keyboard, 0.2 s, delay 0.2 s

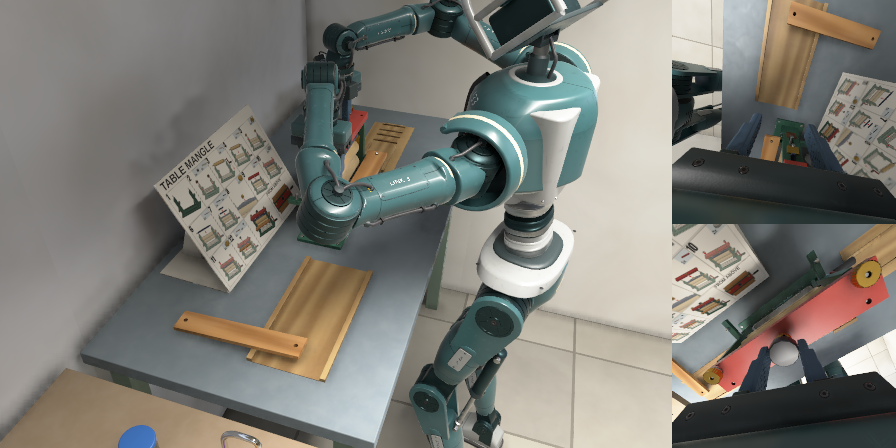R 8 679 1308, 0 100 0, 66 0 75, 38. L -29 645 1011, -1 100 0, -94 -1 33, 60. Base. Camera 952, 0 61 80, 100 0 0

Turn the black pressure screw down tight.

R> w1 e24 x12
